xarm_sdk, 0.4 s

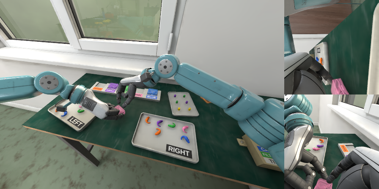R 530 161 61, -47 29 -83, 52 85 0, 6, tips 15 32 124, 16 63 125, 6 44 73. L 512 182 25, 59 -36 -72, 52 86 -1, 30, tips 14 -14 125, 15 -74 125, 7 -44 66. Base. Camera 284 19 356, 72 17 -67, 23 -97 0
right.set_servo_cartesian([529.9, 161.2, 61.4, -180.0, -33.5, 148.3])
right.set_gripper_position(54)
right.move_thumb(15.3, 32.2, 123.6)
right.move_index(15.6, 62.7, 124.6)
right.move_middle(6.2, 43.8, 72.5)
left.set_servo_cartesian([512.4, 181.7, 24.9, -179.2, 43.9, 149.5])
left.set_gripper_position(269)
left.move_thumb(14.5, -13.6, 124.5)
left.move_index(15.0, -74.2, 125.4)
left.move_middle(6.7, -43.8, 65.9)
base.move(0.0, 0.0, 0.0)

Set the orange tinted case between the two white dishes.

right.set_servo_cartesian([574.1, 65.1, 80.9, -180.0, -25.0, 141.7])
right.set_gripper_position(349)
right.move_thumb(15.3, 9.2, 124.6)
right.move_index(15.6, 84.7, 125.6)
right.move_middle(6.1, 44.1, 74.2)
left.set_servo_cartesian([545.4, 170.2, 63.0, -179.2, 44.0, 156.2])
left.set_gripper_position(138)
left.move_thumb(14.5, -20.0, 124.1)
left.move_index(16.2, -68.3, 124.8)
left.move_middle(6.7, -43.8, 65.8)
